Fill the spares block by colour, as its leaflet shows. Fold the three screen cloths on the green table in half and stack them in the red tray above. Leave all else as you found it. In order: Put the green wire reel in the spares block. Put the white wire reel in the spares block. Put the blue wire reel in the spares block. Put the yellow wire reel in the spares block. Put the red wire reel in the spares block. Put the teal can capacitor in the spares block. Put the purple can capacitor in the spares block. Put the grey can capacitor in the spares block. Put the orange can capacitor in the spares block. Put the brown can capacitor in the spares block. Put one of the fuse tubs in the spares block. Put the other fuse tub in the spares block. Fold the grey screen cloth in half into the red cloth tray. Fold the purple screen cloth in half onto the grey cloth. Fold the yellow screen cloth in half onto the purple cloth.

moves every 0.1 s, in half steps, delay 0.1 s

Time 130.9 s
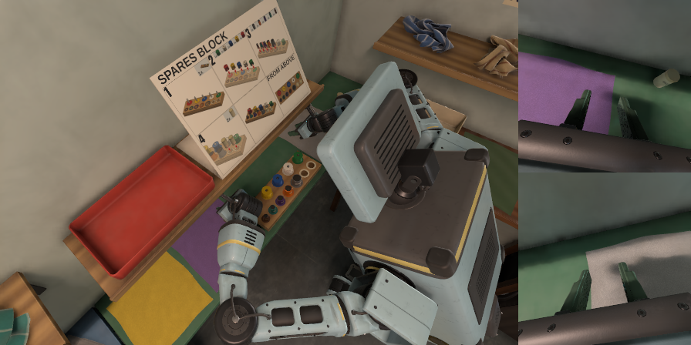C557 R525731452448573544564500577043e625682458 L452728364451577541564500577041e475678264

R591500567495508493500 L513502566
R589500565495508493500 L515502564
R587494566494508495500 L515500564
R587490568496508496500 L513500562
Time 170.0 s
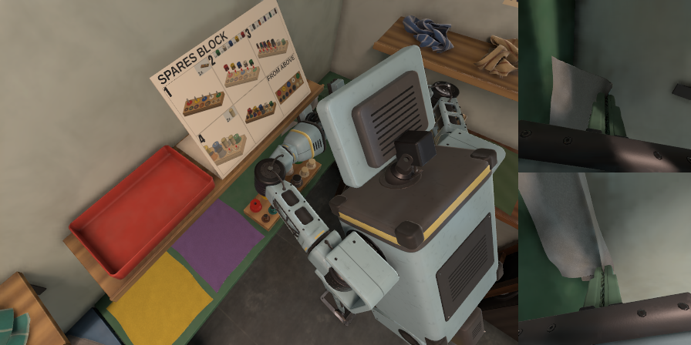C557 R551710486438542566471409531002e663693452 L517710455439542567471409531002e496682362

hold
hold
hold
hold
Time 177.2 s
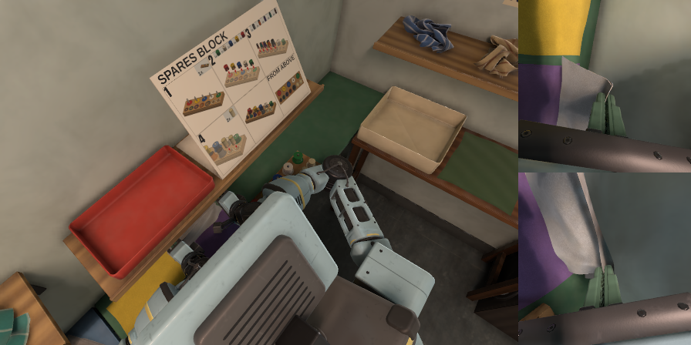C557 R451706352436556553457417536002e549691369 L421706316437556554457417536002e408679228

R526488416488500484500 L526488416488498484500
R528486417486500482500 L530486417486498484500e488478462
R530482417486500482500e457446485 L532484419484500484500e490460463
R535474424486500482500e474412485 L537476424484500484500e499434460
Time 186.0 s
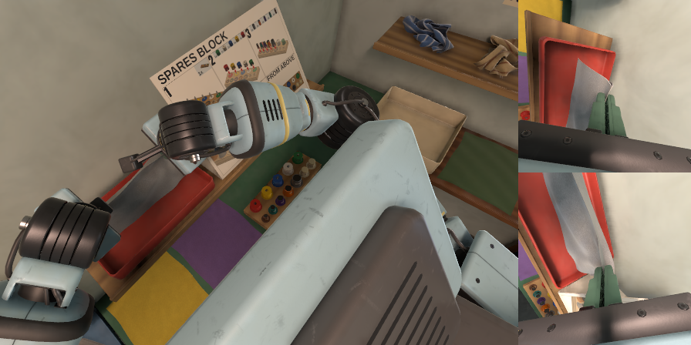C557 R441616339451577541441436549002e535601345 L411616303451577541441436549002e420601210

hold
hold
hold
hold
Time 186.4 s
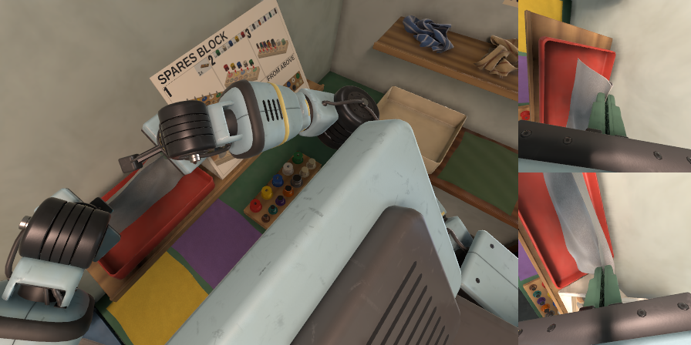C557 R441616339451577541441436549002e535601345 L411616303451577541441436549002e420601210

hold
hold
hold
hold
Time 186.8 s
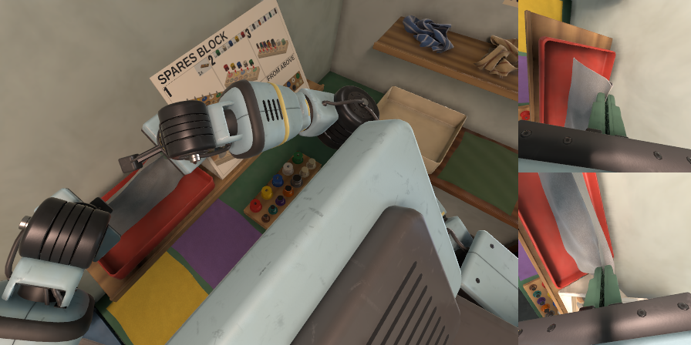C557 R441616339451577541441436549002e535601345 L411616303451577541441436549002e420601210

hold
hold
hold
hold
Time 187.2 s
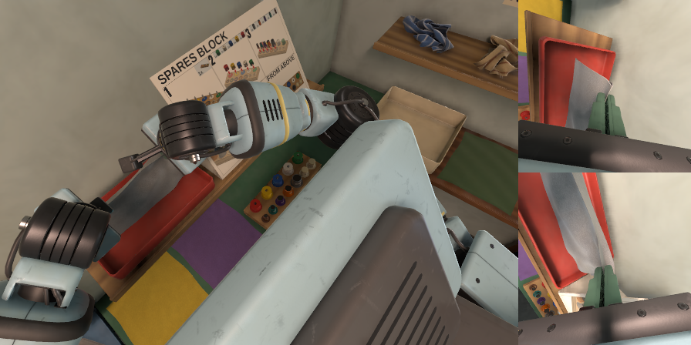C557 R441616339451577541441436549002e535601345 L411616303451577541441436549002e420601210

hold
hold
hold
hold
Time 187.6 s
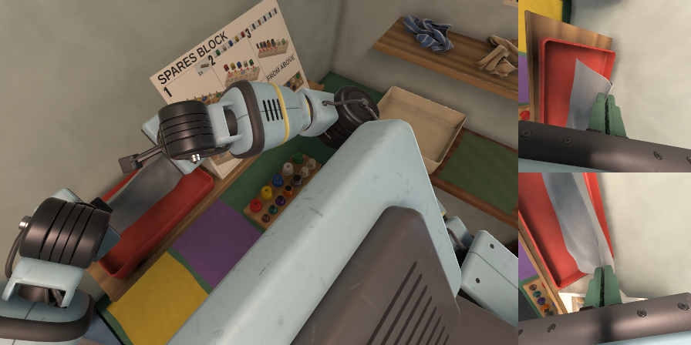C557 R441616339451577541441436549002e535601345 L411616303451577541441436549002e420601210

hold
hold
hold
R491500507 L491500507
R482502516 L480500516
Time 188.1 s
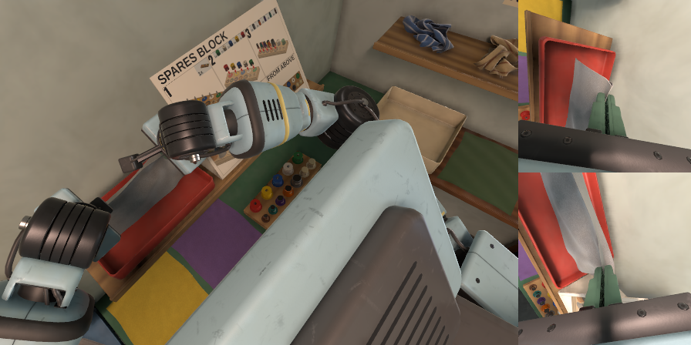C557 R441616339451577541441436549002e535601345 L411616303451577541441436549002e420601210

R471504525502500502500 L469502527502500500500
R462502532 L462502532502500502500e508500517
R458502535 L460502534e512496521
R460502536 L460500536502500502500
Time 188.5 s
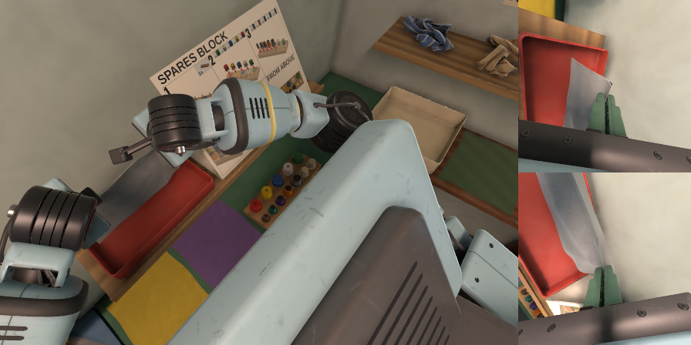C557 R434616344450576542442435549002e532601343 L404616308450576541442436549002e421601213

R462506534 L462506536
R462504532502500502500 L462506532502500502500
R467510526 L467510526
R473516521502500502500 L473516523504500502500
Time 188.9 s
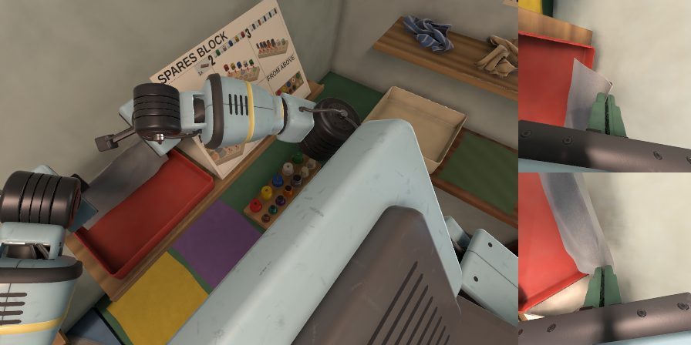C557 R425618352450576542442435549002e526602339 L395618316450576542442435549002e424602219

R480520520502500504500 L478520518
R482524516 L482522514502500502500
R489526511504500502500 L489526511502500502500
R496528504504500502500 L495530506502500502500
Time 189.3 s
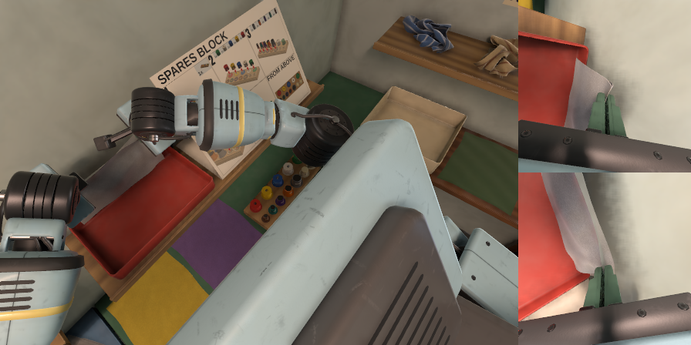C557 R421622355449574543443433548002e523605338 L391622319449574543443433548002e424605222

R502528498 L502528496502500502500
R509524493502500502500 L509524491502500502500
R516524488 L516524488502500502500
R520524484502500502500 L518522484502500502500
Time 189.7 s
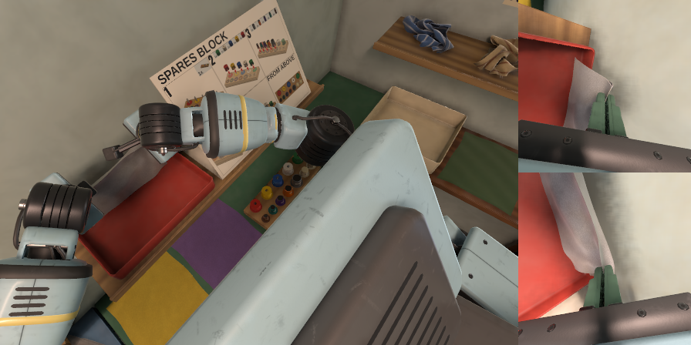C557 R422628354447572544444431547002e525608341 L392628318447573544444431547002e422608220

R520524484 L520524482
R520526482 L520528482e488506479
R520530482 L520530482
R520530482 L522528482500500500500
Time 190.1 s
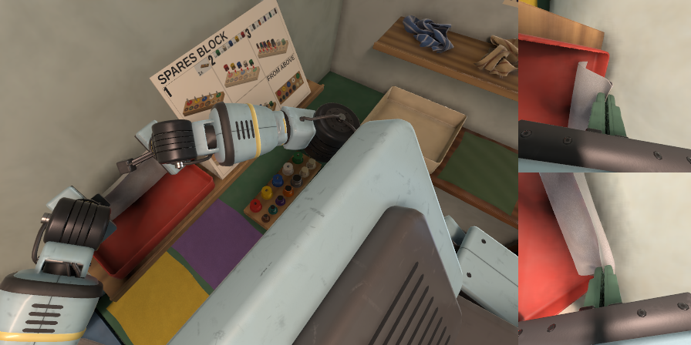C557 R426633351446572545445430546002e529611344 L396634315447572545445430546002e419610215

R522530482500502500500 L520530482
R522530482 L520530482
R520530482502500500500 L520530480
R520530482 L522530480500500500500
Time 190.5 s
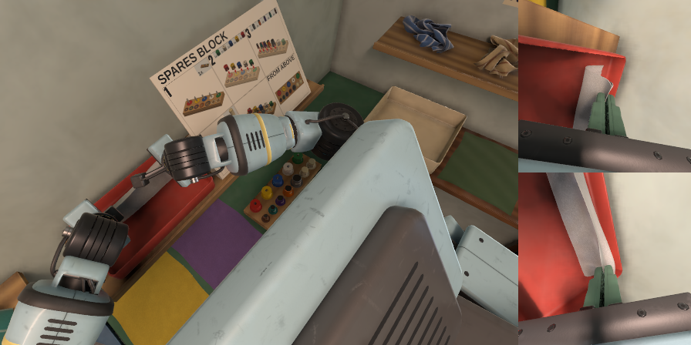C557 R431640347446571545446430546002e532614347 L401640311446572545445430546002e417613212

R522530482 L522530482
R522528484 L520528482
R520530482 L520530482500500500500
R520528482 L520530482
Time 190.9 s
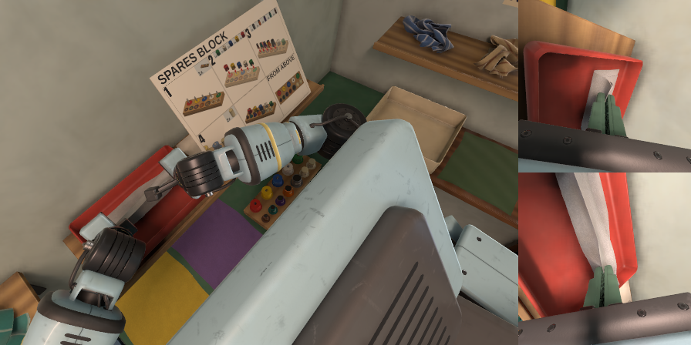C557 R436646343446571545446430546002e535617350 L406646307446571545445430546002e415616208

R516524486 L516524486
R511516491 L511516491
R507510495 L507508495500500502500
R502504498 L502504498
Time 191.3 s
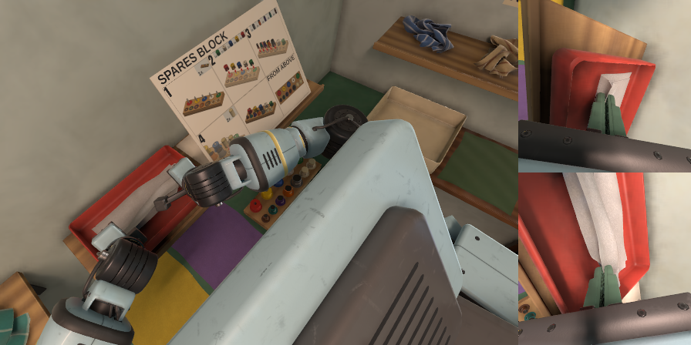C557 R439651340446571545446430546002e537619351 L409651304446571545446430546002e414619206

hold
R500500500500500502500
R500500500
hold
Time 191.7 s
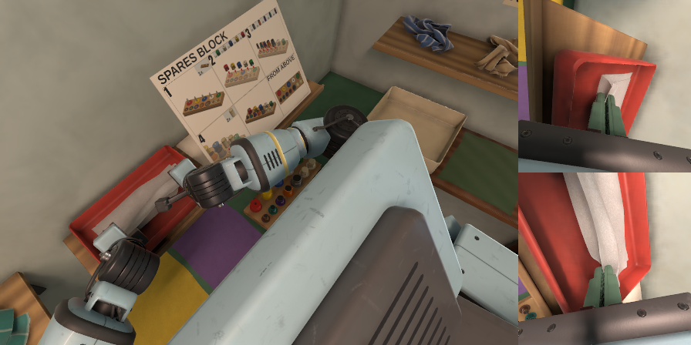C557 R439651340446571545446429546002e537619351 L409651304446571545446429546002e414619206

hold
R502500498498500498500 L502500498498500498500
R504502496496500496500 L504502496496500496500
R507502495495500491500 L507502495495500491500
R509504493493500489500 L509504493493500489500
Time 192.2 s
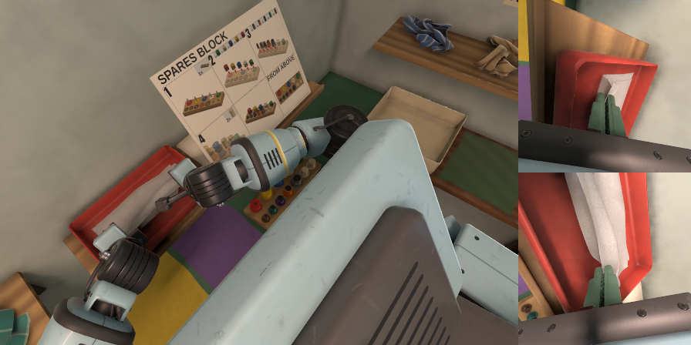C557 R440651340447572544445431547002e538619351 L409651304447572544445431547002e414619206

R507502493493500491500 L507504493493500491500e502490502
R505502494494500495510 L505502494494500495510
R502500498496500498505 L502498498496500498505
R498496502498500498513 L498496502498500500514
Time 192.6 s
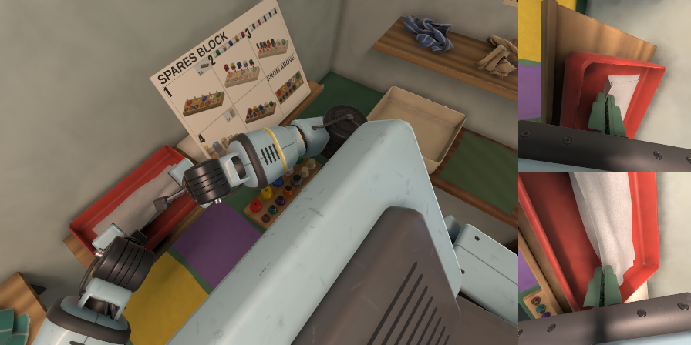C557 R441652338451577541441436550004e537619351 L411652303451577541441436550002e414617207

R496494504 L495494506
R493494505500500500517 L493494505500500500520
R493494505 L496494504
L496496504
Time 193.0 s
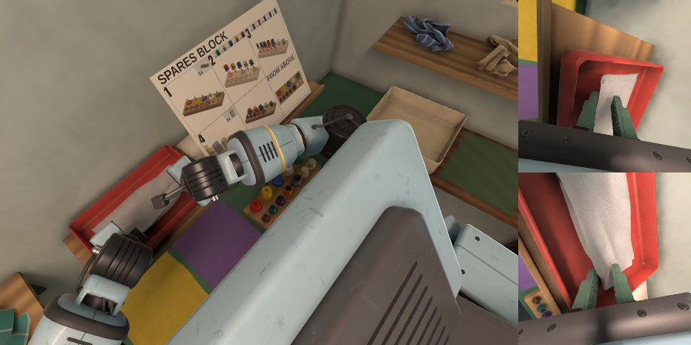C557 R440651339452578540440437550022e536618350 L410651303452578540441437550022e415617207

hold
R500498500 L500500500
R504492498 L504494496
R509486493 L509486493
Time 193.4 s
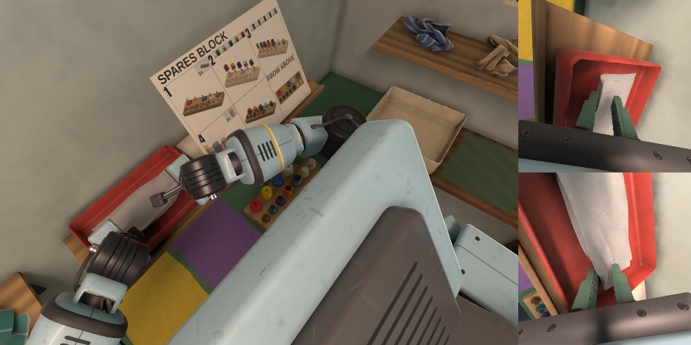C557 R440650340452578540440437550022e536618350 L410650304452578540441437550022e415617208

R514478487 L514478487
R518472484 L518472484
R520468482 L520468482
R522466480500500500504 L524466481500500500504
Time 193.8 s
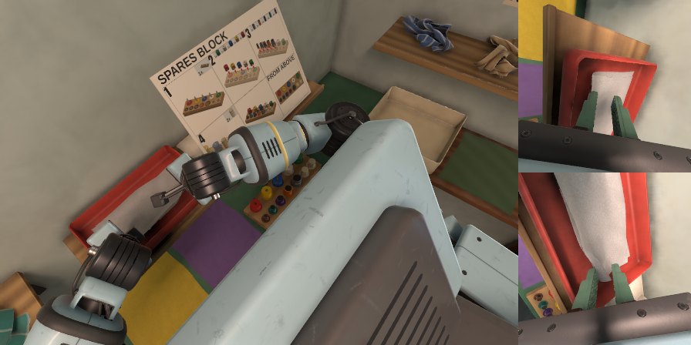C557 R442646337452578540441437550022e537616350 L412646301452578540441437550022e415614206

R529462473 L531464473
R540460468502500500505e518470502 L538458466500500500505
R547456463502500502500 L545458463502500502500
R551458460502500502506 L551460462502500502506
